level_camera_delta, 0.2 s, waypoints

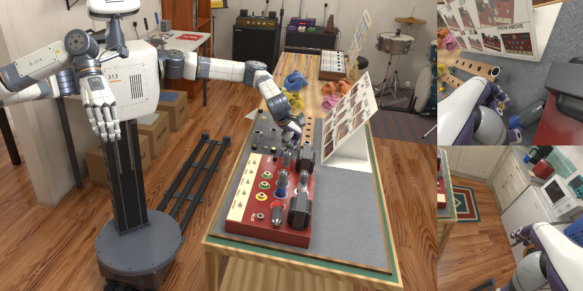R -288 451 845, 0 100 0, 50 0 -86, 96, tips 15 -12 123, 21 106 124, 4 106 125, -13 107 122, -28 104 102. L 283 716 1174, -13 99 -6, -78 -14 -62, 21, tips 15 -22 124, 15 -72 126, 6 -44 74, -10 -40 67, -21 -39 60. Base. Camera 788, 1 51 86, 100 -2 0

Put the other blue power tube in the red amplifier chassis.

R500500500 L500509501500500500499t500500500i500500500m499500500r500500500l500500500 B500500500
